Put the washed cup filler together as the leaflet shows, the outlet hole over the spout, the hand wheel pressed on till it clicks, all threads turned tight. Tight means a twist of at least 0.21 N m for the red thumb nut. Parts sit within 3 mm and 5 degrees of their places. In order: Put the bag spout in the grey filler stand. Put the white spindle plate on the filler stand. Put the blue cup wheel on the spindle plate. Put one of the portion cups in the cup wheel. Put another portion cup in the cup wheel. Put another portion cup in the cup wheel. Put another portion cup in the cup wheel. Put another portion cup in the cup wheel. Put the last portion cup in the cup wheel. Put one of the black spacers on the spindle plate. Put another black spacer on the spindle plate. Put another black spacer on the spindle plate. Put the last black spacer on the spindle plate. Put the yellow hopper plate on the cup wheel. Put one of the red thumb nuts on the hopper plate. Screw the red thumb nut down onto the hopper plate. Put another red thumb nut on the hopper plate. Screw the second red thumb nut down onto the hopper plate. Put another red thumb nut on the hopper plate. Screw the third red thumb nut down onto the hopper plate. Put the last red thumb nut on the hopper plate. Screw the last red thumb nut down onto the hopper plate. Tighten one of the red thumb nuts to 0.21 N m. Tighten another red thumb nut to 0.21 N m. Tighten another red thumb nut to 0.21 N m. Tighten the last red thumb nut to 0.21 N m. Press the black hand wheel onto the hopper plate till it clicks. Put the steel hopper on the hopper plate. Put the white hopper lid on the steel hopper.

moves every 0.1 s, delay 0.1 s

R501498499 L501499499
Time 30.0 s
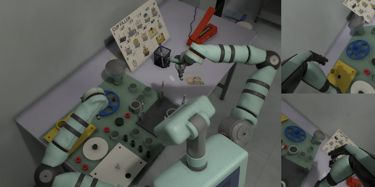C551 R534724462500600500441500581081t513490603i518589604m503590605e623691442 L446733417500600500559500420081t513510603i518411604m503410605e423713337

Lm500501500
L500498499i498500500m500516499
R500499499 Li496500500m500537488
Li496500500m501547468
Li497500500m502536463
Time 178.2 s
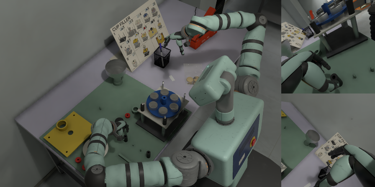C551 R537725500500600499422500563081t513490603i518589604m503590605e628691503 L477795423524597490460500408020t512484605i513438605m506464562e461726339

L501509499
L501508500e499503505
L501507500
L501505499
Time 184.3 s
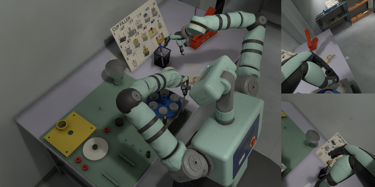C551 R538725500500600499422500563081t513490603i518589604m503590605e628691503 L551757462524597490460500408006t513473604i514446605m506463553e488688392

L500504498t502490497m500499499
L500504498
L500504498
L501504498500500501500
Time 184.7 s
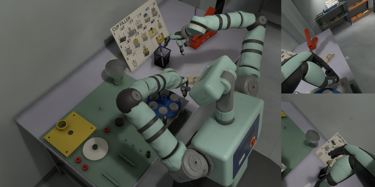C551 R538725500500600499422500563081t513490603i518589604m503590605e628691503 L551760462524597490460500408006t513473604i514446605m506462553e488689393

L501504499
L500506499
L500498498
hold
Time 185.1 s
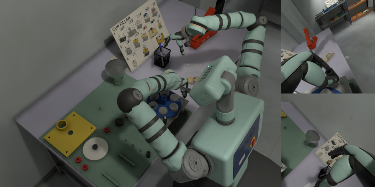C551 R538725500500600499422500563081t513490603i518589604m503590605e628691503 L551762462523597490460500408006t514473604i514446605m506462552e488689394

hold
hold
hold
hold
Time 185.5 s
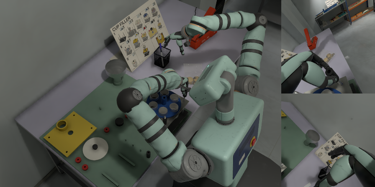C551 R538724500500600499422500563081t513490603i518589604m503590605e628691503 L551760462523597490460500408006t513473604i514446605m506462552e488689393

L500498499
L500496500
hold
L500498498
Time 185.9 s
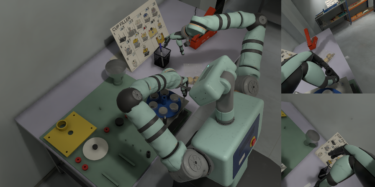C551 R538725500500600499422500563081t513490603i518589604m503590605e628691503 L551760462523597490460500408006t513473604i514446605m506462552e488689393

L501499498
hold
L501499499
L501500500
L500500500
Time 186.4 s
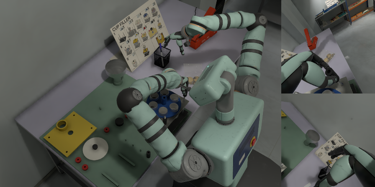C551 R538725500500600499422500563081t513490603i518589604m503590605e628691503 L551760462523597490460500408006t513473604i514446605m506462552e488689394

L499499499
L499499498
hold
L500500498
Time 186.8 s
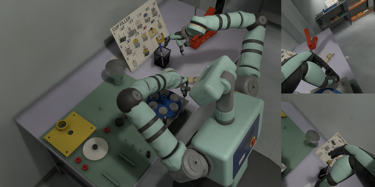C551 R538725500500600499422500563081t513490603i518589604m503590605e628691503 L551760463523597490460500408006t514473604i514446605m506462552e488689394

L501502498
L501503498
L501504498
L500504499
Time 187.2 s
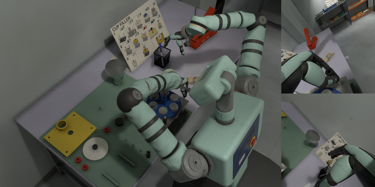C551 R538725500500600499422500563081t513490603i518589604m503590605e628691503 L551761462523597490460500408006t514473604i514446605m506462552e488689394

L500504499
L500504498
L501504498
L501503499
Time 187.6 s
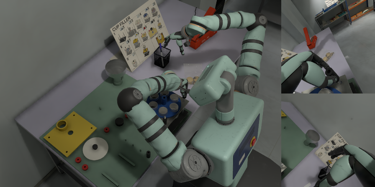C551 R538725500500600499422500563081t513490603i518589604m503590605e628691503 L551764462523597490460500408006t514473604i514446605m506462552e488690395

L500503499
L500504498
L501505498
L501504499
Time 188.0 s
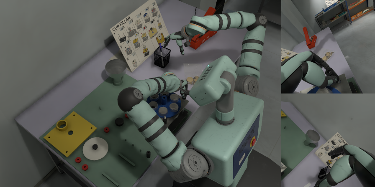C551 R538725500500600499422500563081t513490603i518589604m503590605e628691503 L551766462523597490460500408006t514473604i514447605m506462552e489690396

L500503499
L500504498
L501504498
L500504499
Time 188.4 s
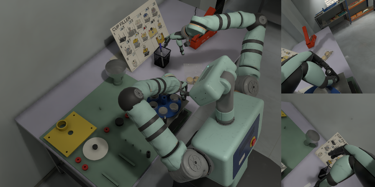C551 R538725500500600499422500563081t513490603i518589604m503590605e628691503 L551768462523597490460500408006t514473604i514447605m506462552e489691397

L500504499
L501504498
L501504498
L501503499
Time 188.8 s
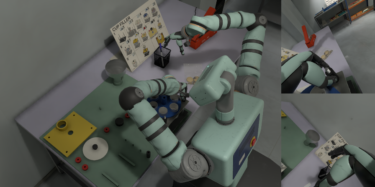C551 R538725500500600499422500563081t513490603i518589604m503590605e628691503 L551771462523597490460500408006t514473604i514447605m506462552e490691398

hold
hold
Lt500492498i500507498
Lt500497499i500503499
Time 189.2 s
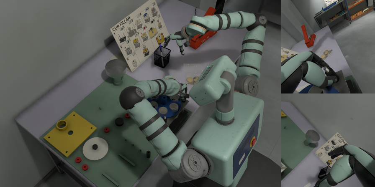C551 R538725500500600499422500563081t513490603i518589604m503590605e628691503 L551772462523597490460500408006t513473604i514447605m506462552e490692398

Lt500501500i500499500
Lt500501500
L500498498t500501500i500498500
Lt500502500i500498500
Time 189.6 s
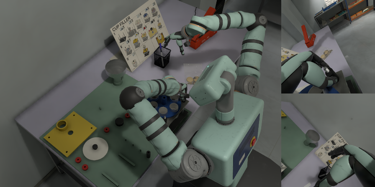C551 R538725500500600499422500563081t513490603i518589604m503590605e628691503 L551772463523597490460500408009t513475605i513445605m506462552e490692398

Lt500506500i500495500m500500501
Lt500508500i500493500m500501504
Lt500507500i500495500m500500505
Li500497500m499500505
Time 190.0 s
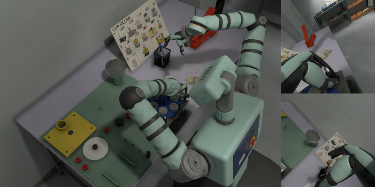C551 R538725500500600499422500563081t513490603i518589604m503590605e628691503 L551771462523597490460500408016t513480605i513441605m506462554e490692398

Lm499500505
hold
Lm500501503
Lm500500501
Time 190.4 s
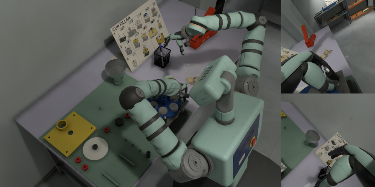C551 R538725500500600499422500563081t513490603i518589604m503590605e628691503 L551771462523597490460500408021t513484605i513438605m505462560e490692398

L500498499m500500501
L500490498m500500501
L500480497
L497469493500501499500
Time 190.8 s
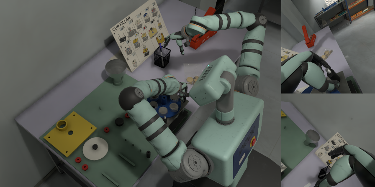C551 R538725500500600499422500563081t513490603i518589604m503590605e628691503 L551769462523597490460500408021t513484605i513438605m505463562e489691397

L493461489500503499500e484498479
L487461481500507500500e478502473
L482465472500510500500
L476474465500512500500
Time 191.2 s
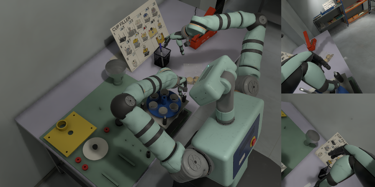C551 R538724500500600499422500562081t513490603i518589604m503590605e628691503 L547753457522597489454500411021t513484605i513438605m505463562e483690388

L472483461499513500500
L470492459499513500500
L470500458499513500500e478521460
L471507458499513499500e482522461
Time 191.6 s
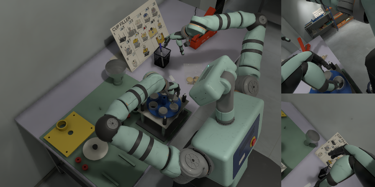C551 R537725500500600499422500563081t513490603i518589604m503590605e628691503 L534748440520597485438501421021t513484605i513438605m505463562e470697371

L472512458499513500500e486521462
L472518460498513500500
L473522462498513500500
L475526464499513500500
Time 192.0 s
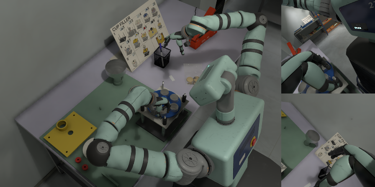C551 R538724500500600499422500562081t513490603i518589604m503590605e628690503 L520756420517597481423501436021t513484605i513438605m505463562e463709350

L477529466499513500500
L479534469499513500500
L480538472499513501500
L484541476499513501500e498517492
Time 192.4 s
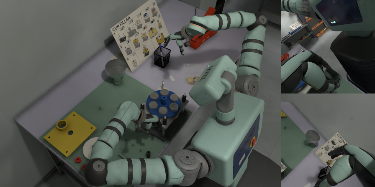C551 R537724500500600499422500563081t513490603i518589604m503590605e628690503 L511768409514597478413501450021t513484605i513438605m505463562e462716341

L487543481499511501500
L492540487500507501500
L496534492500504500500
L498524495
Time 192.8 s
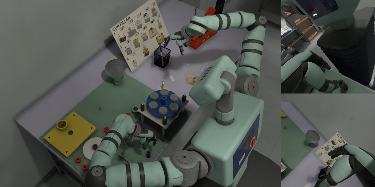C551 R537725500500600499422500563081t513490603i518589604m503590605e628691503 L506787401511597476407501462021t513484605i513438605m505463562e461724338

L500514498500501501500
L501505499
L501500500
hold
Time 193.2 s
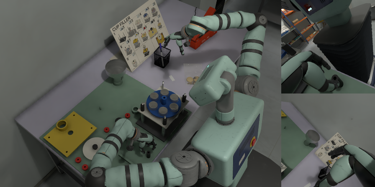C551 R537724500500600499422500563081t513490603i518589604m503590605e628691503 L505792401510596476407500464021t513484605i513438605m505463562e461729338

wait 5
L501499500
hold
hold
hold
Le500510498
Le500521494
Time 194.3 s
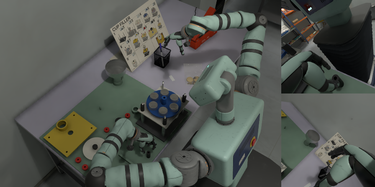C551 R537724500500600499422500563081t513490603i518589604m503590605e628691503 L505792401510597476407500464021t513484605i513438605m505463562e461729339

Le501529494
Le503531495
Le504531496
Le505532497
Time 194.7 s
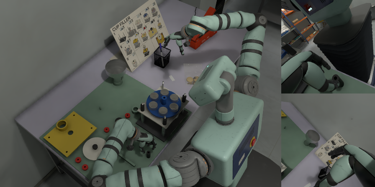C551 R537724500500600499422500563081t513490603i518589604m503590605e628691504 L505792401510597476407500464021t513484605i513438605m505463562e461740336

Le504524499
hold
hold
hold
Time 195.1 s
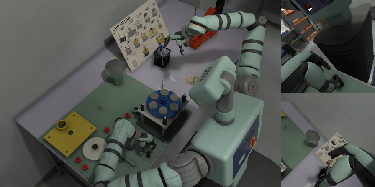C551 R537724500500600499422500563081t513490603i518589604m503590605e628691503 L505792401510597476407500463021t513484605i513438605m505463562e463749335

L501503499
L501508499
L501510499
L501510499
L501509499
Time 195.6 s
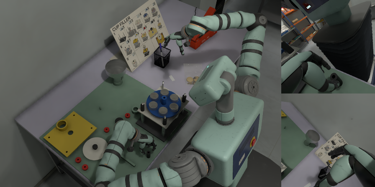C551 R537725500500600499422500563081t513490603i518589604m503590605e628691504 L505796401510597476407500464021t513484605i513438605m505463562e463751335

L501508500500500501500
L501507500
L500505499
L500502499
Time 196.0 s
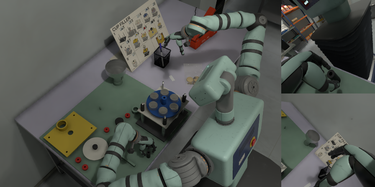C551 R537724500500600499422500563081t513490603i518589604m503590605e628691503 L505800401509597476407500463021t513484605i513438605m505463562e464753335

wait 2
Lt500497500i500502500
Lt500495500i500504500
Lt500495500
Lt500495500i500504500
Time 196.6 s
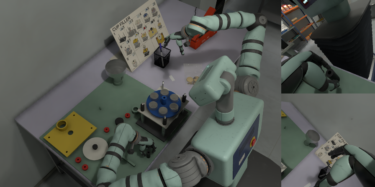C551 R537724500500600499422500563081t513490603i518589604m503590605e628691504 L505801401509597476407500464018t513482605i513439605m505463562e464754335

Lt500495500i500504500
Li499504500
Lt499496500i499504500
Lt500495500i500504500
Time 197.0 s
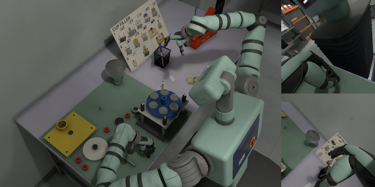C551 R537724500500600499422500563081t513490603i518589604m503590605e628691504 L505801401509597476407500464010t513476605i513444605m505463562e464754335

Li500505500
Lt500498499i500502499
Lt500494498i501506498m500500499
Lt501490497i502509497m500500497
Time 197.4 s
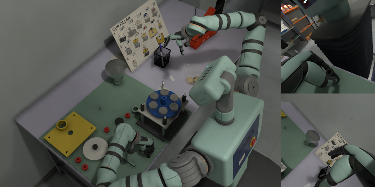C551 R537724500500600499422500563081t513490603i518589604m503590605e628691503 L505801401509597476407500464007t513474605i513446606m505463562e464754335

hold
L501493499m500500497
L501486499m500500497
L501476500
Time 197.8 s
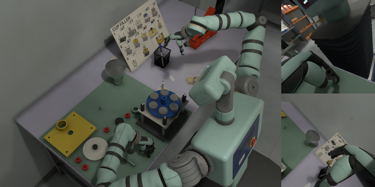C551 R537725500500600499422500563081t513490603i518589604m503590605e628691504 L505800401509597476407500463006t513473604i514447605m505463559e464753335

L501466501m500500497
L502458505500499500500
L504453511
L505454520500498499500m500500498
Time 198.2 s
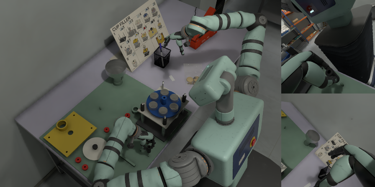C551 R537724500500600499422500563081t513490603i518589604m503590605e628691504 L505786402509597476407500463006t513473604i514447605m505463556e462745336

L507458527500496499500
L509462533500495500500
L510467537500495500500
L511472540500495500500
